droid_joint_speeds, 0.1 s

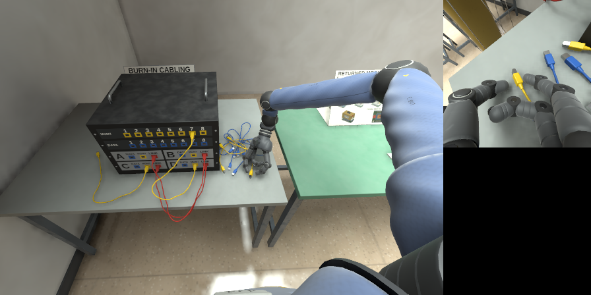R joints 86 45 -117 85 -71 42 97, 643 -308 816, -54 43 -73, 79 55 -26, 3, tips 0 -28 169, 15 20 178, -15 -25 119. Torso joints 756. Base. Head -14 46. Camera 135 -27 1572, 67 -16 -73, -24 -97 0

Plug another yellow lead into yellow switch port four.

[-0.02, -0.02, 0.00, -0.03, 0.01, 0.00, -0.01, 0.98, 0.000, 0.000, 0.000, 0.000, 0.000, 0.000, 0.000, 0.000, 0.000, 0.000, 0.000, 0.000, 0.00, 0.00, 0.00]
